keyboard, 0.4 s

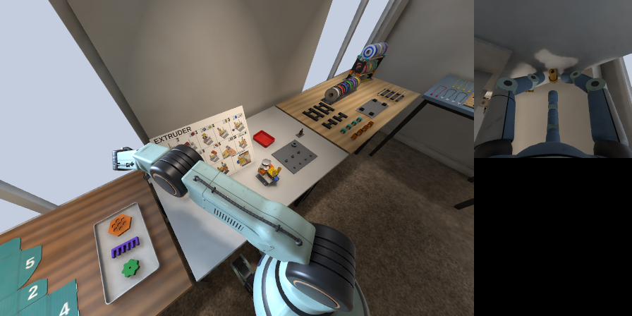R -375 658 527, 20 75 63, -71 -33 62, 32, tips 0 -24 146, 20 12 147, -21 12 146. Base. Head -36 51. Camera 1463, 0 78 63, 100 0 0

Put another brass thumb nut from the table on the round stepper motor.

> d4 w15 i2 q1 l1
